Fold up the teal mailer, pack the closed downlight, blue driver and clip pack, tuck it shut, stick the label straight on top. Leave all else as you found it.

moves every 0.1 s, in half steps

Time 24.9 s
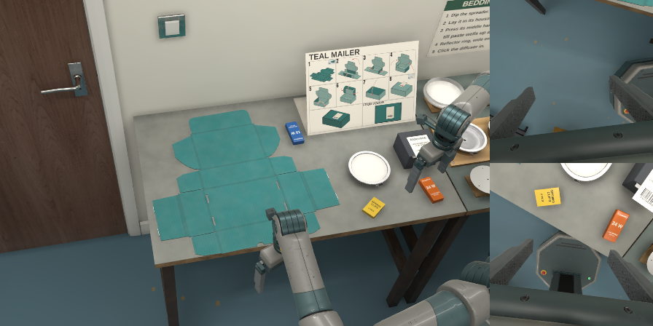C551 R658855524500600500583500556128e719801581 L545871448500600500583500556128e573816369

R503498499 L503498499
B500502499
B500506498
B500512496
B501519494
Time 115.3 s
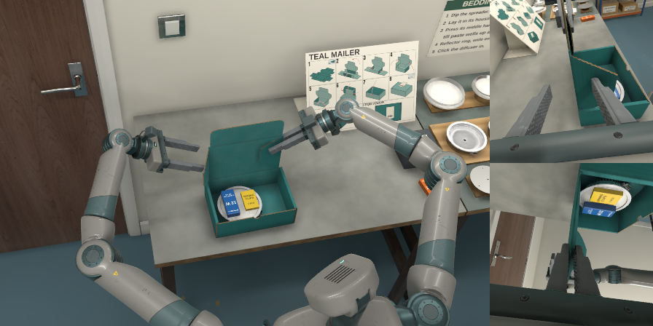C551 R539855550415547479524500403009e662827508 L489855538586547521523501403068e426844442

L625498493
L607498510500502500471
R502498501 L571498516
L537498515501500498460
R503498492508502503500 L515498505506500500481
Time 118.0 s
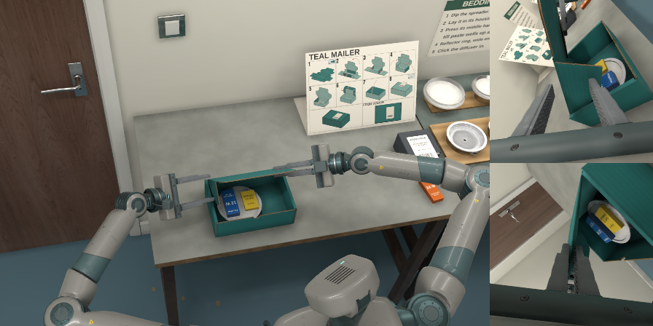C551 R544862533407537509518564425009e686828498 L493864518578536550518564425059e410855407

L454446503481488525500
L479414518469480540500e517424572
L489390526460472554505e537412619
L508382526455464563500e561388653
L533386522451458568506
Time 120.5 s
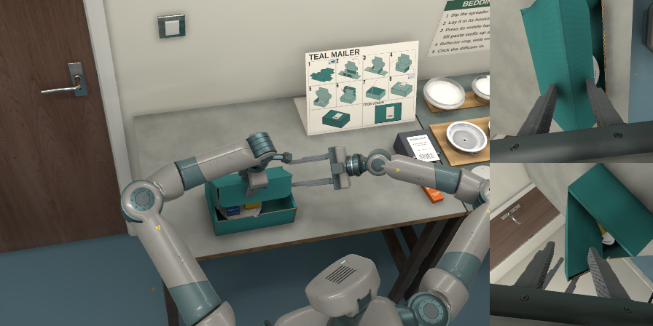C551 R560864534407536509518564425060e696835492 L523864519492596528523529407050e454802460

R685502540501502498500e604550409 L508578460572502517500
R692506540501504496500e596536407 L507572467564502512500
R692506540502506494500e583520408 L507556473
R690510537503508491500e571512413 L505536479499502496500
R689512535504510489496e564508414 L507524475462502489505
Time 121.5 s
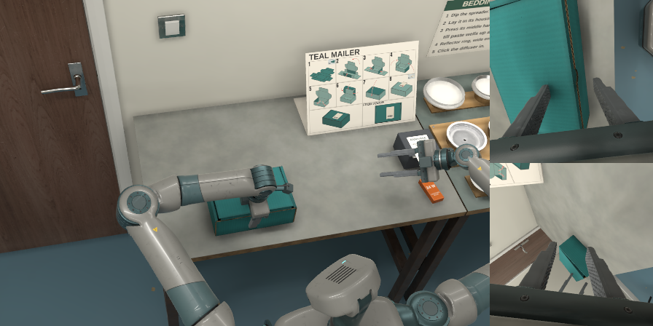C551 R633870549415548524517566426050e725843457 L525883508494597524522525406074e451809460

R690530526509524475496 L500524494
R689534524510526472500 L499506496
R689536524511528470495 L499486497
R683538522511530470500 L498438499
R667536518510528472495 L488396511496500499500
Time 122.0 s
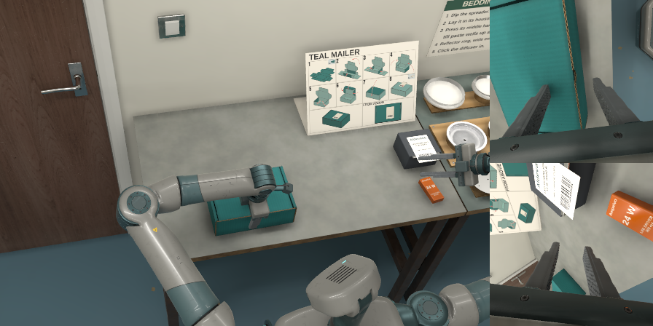C551 R666876554429558539516568428041e731843444 L526883508494597523522524406073e451810461

R619526510507520479500 L456380548486500497500
R568514505503512486500 L421394587475500493468
L396428616465500492500e516506514
L392460619465500490460e529520531
L418482590473500493460e533518533
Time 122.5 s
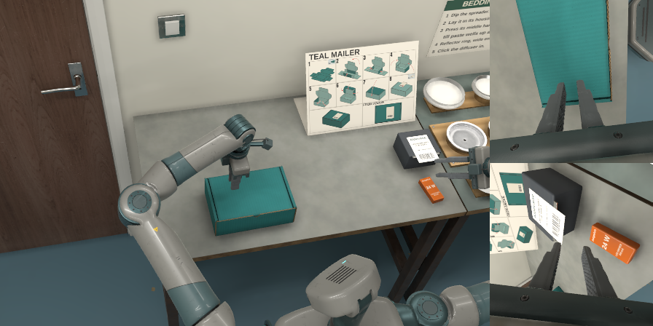C551 R681880556438564546516568428036e733843440 L511865526499600505523505403006e452807460

L449492554
L475498523
hold
hold
hold
hold
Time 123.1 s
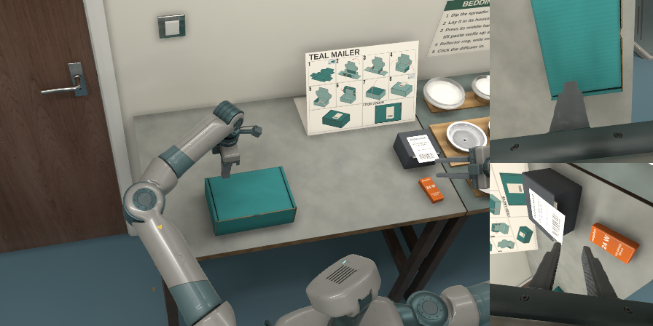C551 R682880556439564547516568428036e733843440 L506864530500600501523501403000e454809463

R499496497
hold
hold
R497496497 L497498497
R497494497 L496498499
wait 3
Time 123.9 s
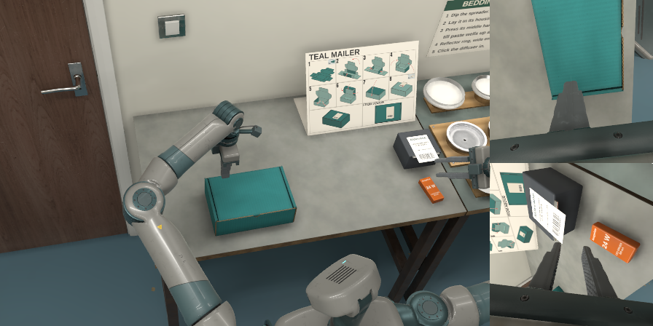C551 R681880556438564547516568428036e733843440 L506865531500600501523501403000e454809463

R497500501502500501500
R492516523510500501500
R486534546518500504494
R482536564518500504500
R482526568
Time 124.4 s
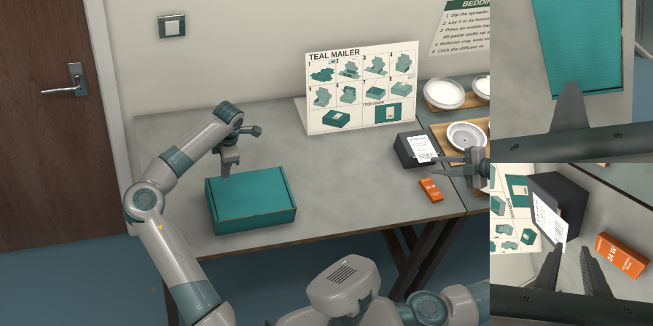C551 R679884563437559551515573433030e732844443 L506865531500600501523501403000e454809463

R486510559
R489502543
R493498525
hold
hold
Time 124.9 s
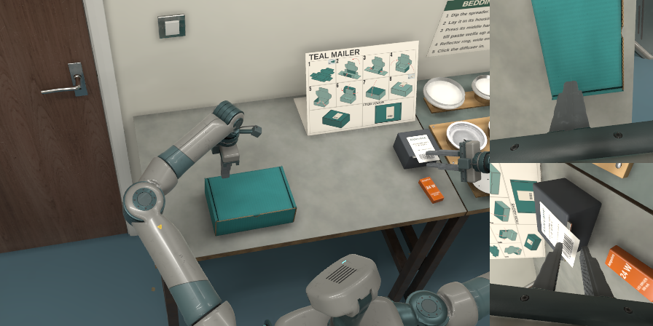C551 R678885570437558552514574434030e729845450 L506865531500600501523501403000e454809463

hold
R498496499501502498470
hold
hold
R498508499498500499500
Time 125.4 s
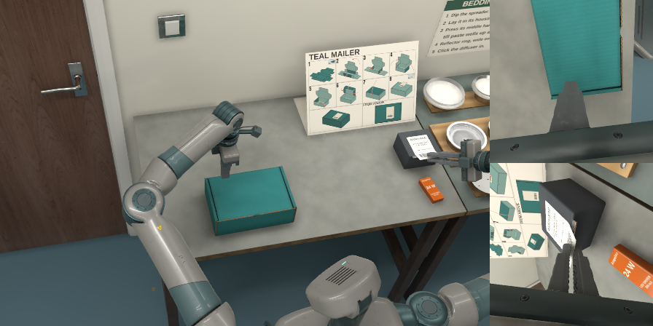C551 R678883570438557554514576436007e729845449 L506864530500600501523501403000e454809463

R498514499
R499500496
R501482490
R502456482
R504432470
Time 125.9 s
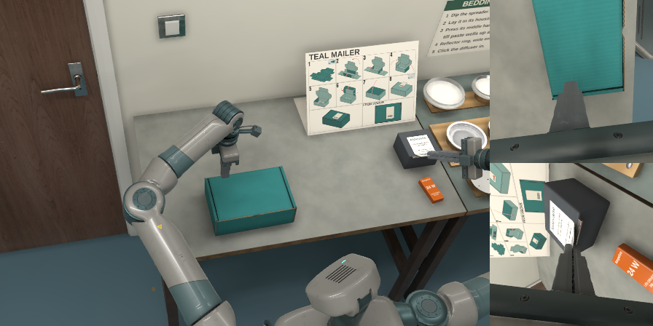C551 R678880570437558552514575435000e729844449 L506865531500600501523501403000e454809463

R507408456 L498496493500500500500
R508396454
R504418463
R502444475
R501470485
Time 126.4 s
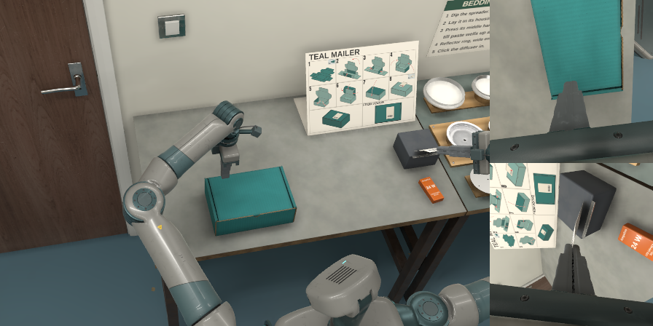C551 R680865563438558552514574434000e731842444 L506865530500600501523501403000e454809463

hold
hold
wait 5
R498498499
hold
hold
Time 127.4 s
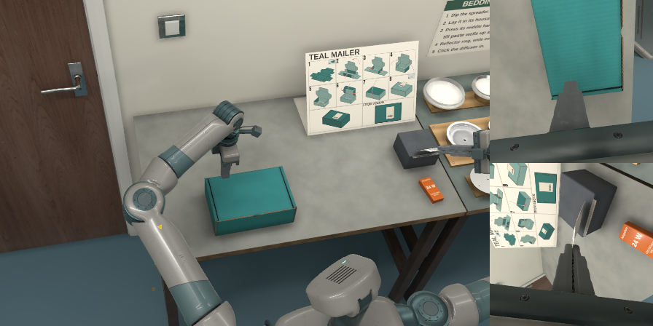C551 R680864562437558552514574434000e731842444 L506865530500600501523501403000e454809463

R459488484
R418480469
R372470453
R346466444
R335466440
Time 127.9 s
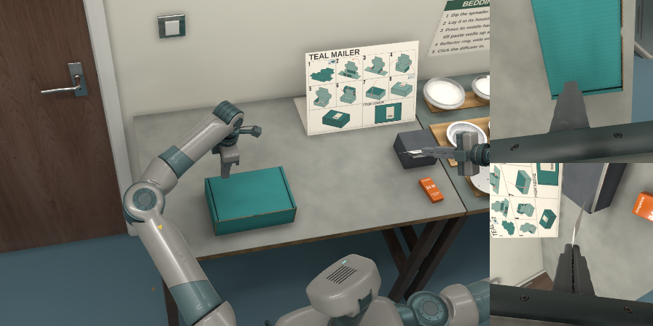C551 R661860556438559552514574434000e732842443 L506865530500600501523501403000e454809463

R330470440
R328478446
R327488450
R327492456e466488573
R327496456e457484587
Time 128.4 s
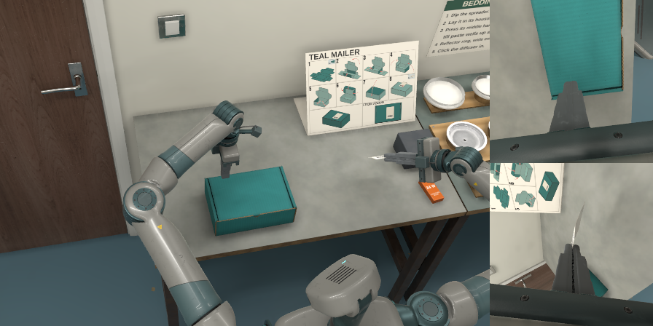C551 R629857547438559552515574434000e728841451 L506865530500600501523501403000e455809463

R326496458501498503500e447482596
R325496460e435478606
R325498460e421480616 L499498497
R325496462500498500500e410478623
R325498462500498500500
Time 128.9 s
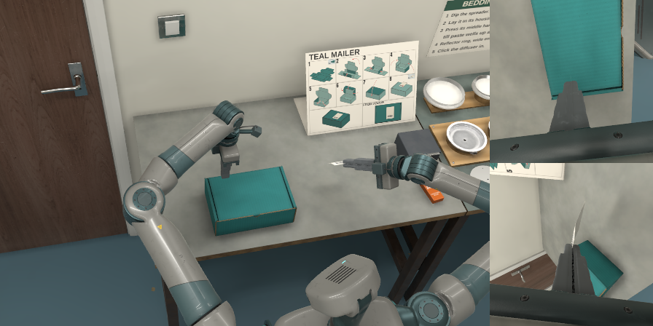C551 R596857540437558552515574435000e716837471 L506865530500600501523501403000e455809463

R325498462
R325498462
R325496462e356478619
R325498462e346480611
R325498462e333482602
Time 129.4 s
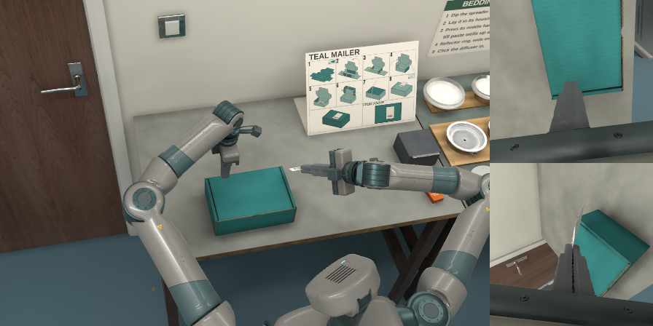C551 R562857533437559551515574434000e691832495 L506865530500600501523501403000e455809463

R324498464e326484591
R330498464e327486577
R356500469502498501500e351490556
R390506474e385500538
R435530481e433520523
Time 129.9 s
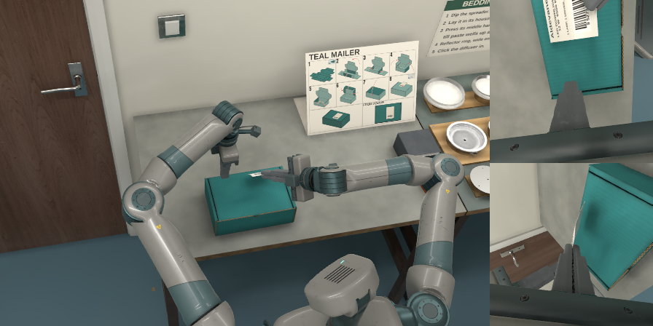C551 R534858528437558551516574435000e660829509 L505865530500600501523501403000e455809463

R469554481e468538514 L504498499
R495570473499500502500 L514502503
R505570461 L534510512
R509566456 L575532528
R509564461 L614560544e589528565
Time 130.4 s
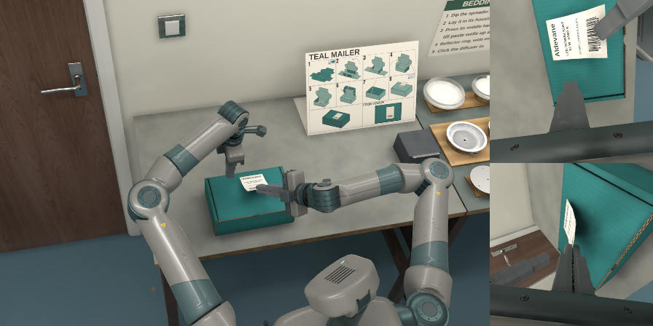C551 R532869523437558551515574435000e656837511 L509866532500600501523501403000e458810465

R508560471 L624584546e596540570
R507550481 L611596535e581546558
R503534486 L572580519
L538554507
L515528501
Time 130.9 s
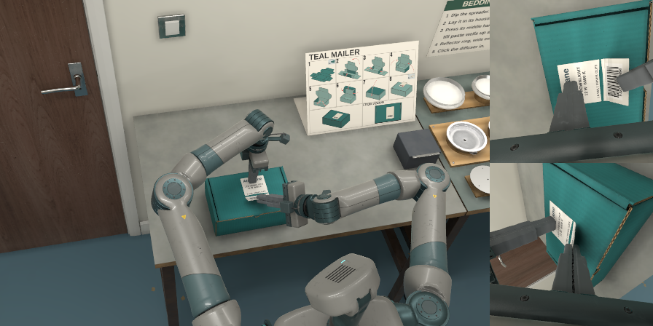C551 R533878519436557552515575435000e656844511 L528882539499600500523501403000e471816475

hold
hold
R500502494498500499512
hold
hold
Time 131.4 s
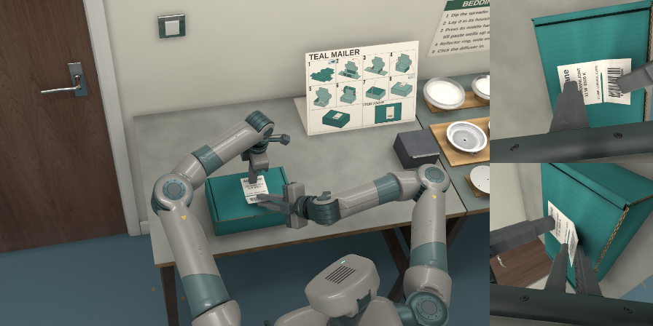C551 R533879519437557552515575435012e656845511 L528882539499600501523501403000e471817475

hold
R503496497498498499500
R519490483490494503500
R543482468481488506503
R581472463466482511500 L503506492
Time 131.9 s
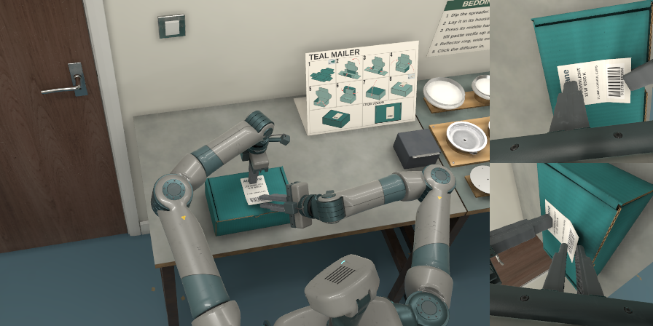C551 R536878516434559546516571432015e659844510 L528882539499600501523501403000e471817475

R617462469457478514512e681476426 L505506485498502499511e497508501
R641448490453480513500e699464405 L507508475e491504497
R654432509454486511522 L510508465498502499532
R650420525460492505500 L508508465
R638418529468498501526 L507508468500500500520
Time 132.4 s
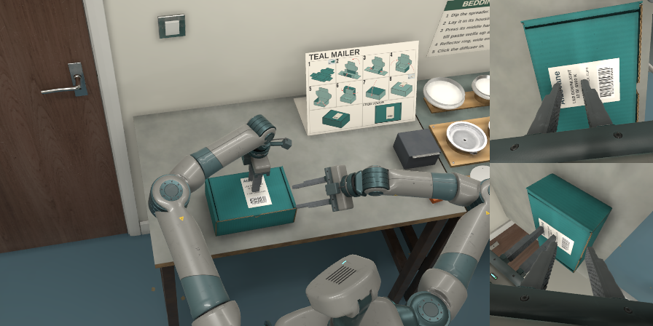C551 R563868516427565521520550416062e693838494 L529882534499600501523501403045e469816474

R599434520479498499500 L509506463498500499500
R558460510488500498505 L506506466498500499521
L506506466
R506494500 L502506475496500499509
L501500479
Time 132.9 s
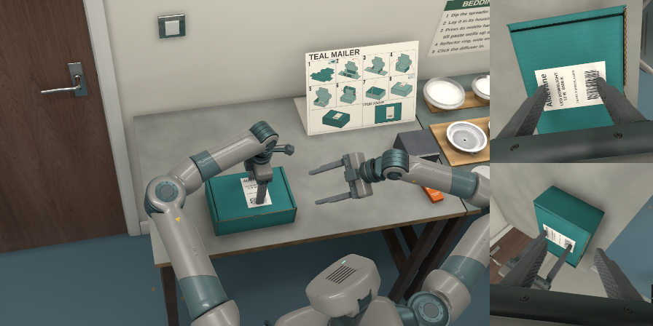C551 R573861518428567516521544413080e702835487 L531882530499600502523503403084e467816473

R498496499500500500500 L500488487
R499498497 L494446487
L484398486e502452484
L444374472e469440462
L396382453e429446437
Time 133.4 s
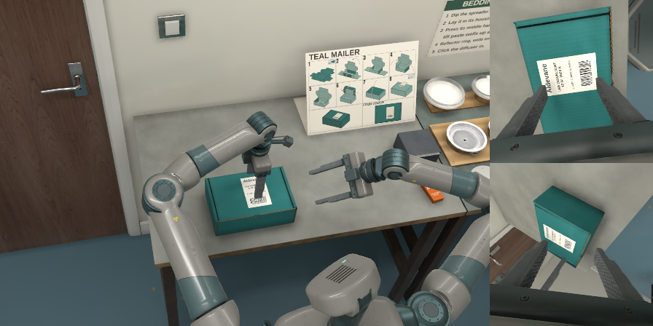C551 R573861518427567516521544413080e702835487 L527869527500600501523501403083e466810470

L356410439e395466419
L338438430e380486407
L332462428e381500403
L340478431
L377488446
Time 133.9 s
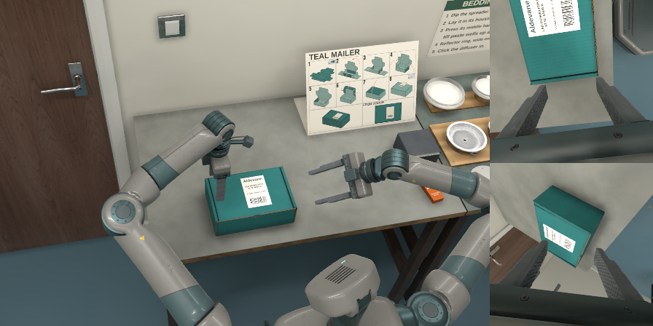C551 R573861518427567516521544413080e702835487 L497859515500600501523501403083e444806452

L422494464
hold
hold
hold
hold
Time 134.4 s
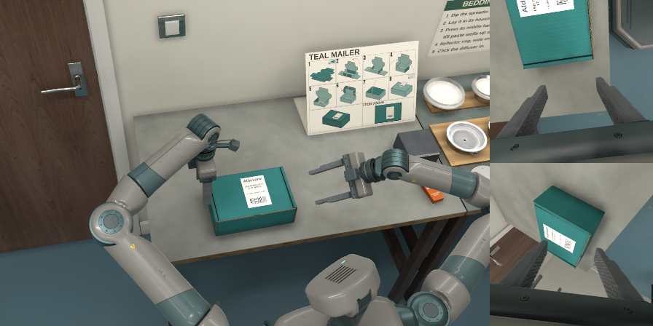C551 R573861518427567516521544413080e702835487 L490858512500600501523501403083e437807446

hold
L499500497
hold
hold
hold
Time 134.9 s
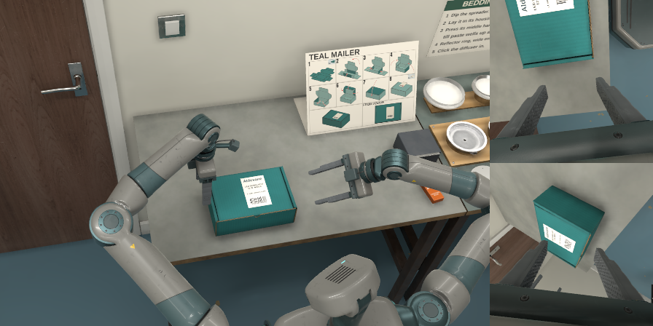C551 R573861518427567516521544413080e702835487 L490859512500600500523500403083e437808446

hold
